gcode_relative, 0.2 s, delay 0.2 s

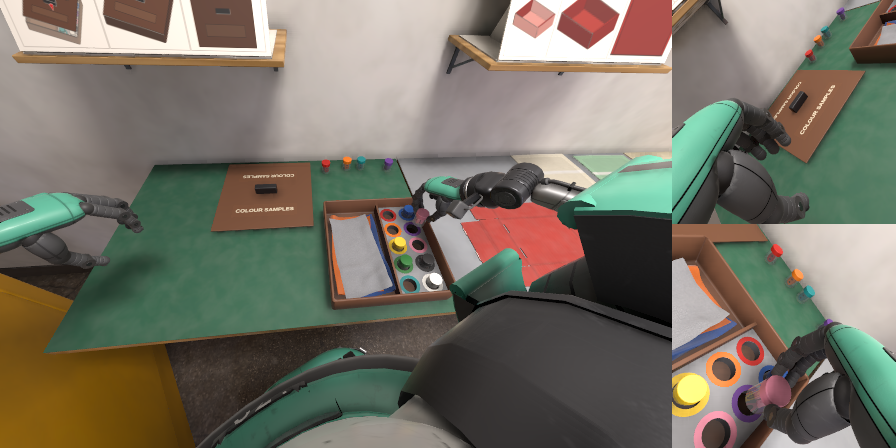R 310 -443 125, 6 -5 -100, 100 -1 6, 24, tips 15 27 124, 23 67 125, 6 65 126, -10 43 56, -22 42 51. L 455 163 227, 13 -20 -97, -54 81 -24, 50, tips 15 -14 124, 21 -79 126, 4 -79 125, -13 -79 122, -28 -82 109. Base. Head -30 48. Camera 108 -39 557, 51 -33 -80, -50 -87 5

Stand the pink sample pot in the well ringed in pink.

T1 G91 G1 X-9.6 Y2.9 Z-15.6 A0.0 B0.0 C0.0 S9.8
T2 G91 G1 X0.0 Y0.0 Z0.0 A0.0 B0.0 C0.0 S50.4
